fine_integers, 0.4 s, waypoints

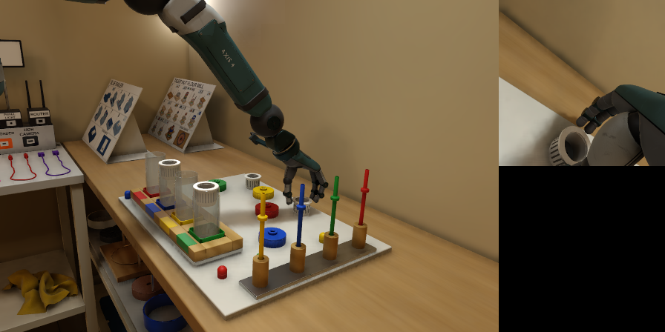R 754 -113 55, 0 0 -100, 98 -18 0, 55, tips 15 12 124, 21 82 125, 4 82 125. Base. Camera 137 -797 418, 53 80 -30, 84 -55 2
75430,-11265,5511,24135,20104,-4,5472,1506,1223,12421,2070,8170,12524,379,8221,12510,0,0,0

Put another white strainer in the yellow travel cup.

75435,-11271,5524,24134,20098,-9,4222,1511,1810,12421,2068,7400,12526,381,7446,12514,-16,0,0
